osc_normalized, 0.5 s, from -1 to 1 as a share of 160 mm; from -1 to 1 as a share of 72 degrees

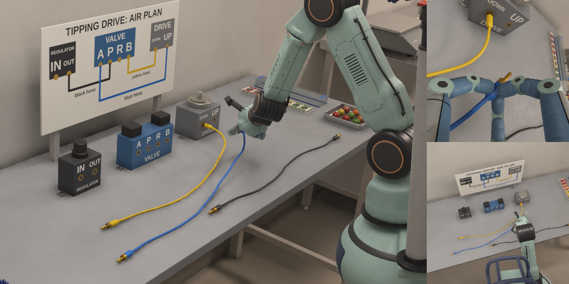R 404 -342 943, 37 -70 -61, -71 -64 31, 9, tips 0 -15 132, 8 4 129, -12 7 132. Base. Camera 76 1590 1769, 19 -89 -41, -96 -25 9

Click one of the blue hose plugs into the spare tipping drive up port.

[0.230, -0.327, 0.004, 0.027, -0.041, 0.276, 0.99, 0.000, 0.000, 0.000, 0.013, 0.003, 0.017, 0.000, 0.000, 0.000, 0.000, 0.000, 0.000]
